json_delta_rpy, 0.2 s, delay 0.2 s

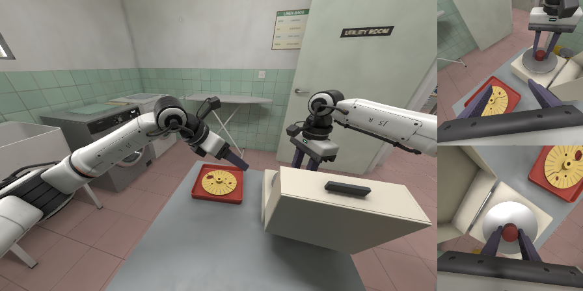R 564 -224 140, 0 0 -100, 96 27 0, 44. L 570 3 209, 46 -54 -71, -76 -65 0, 100. Base. Camera 160 9 484, 87 9 -49, 10 -99 0

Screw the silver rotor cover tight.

{"right": {"position": {"x": 0.5, "y": 0.1, "z": -0.1}, "rotation": {"roll": 0.0, "pitch": 0.0, "yaw": -23.8}, "grip": 0.26}}
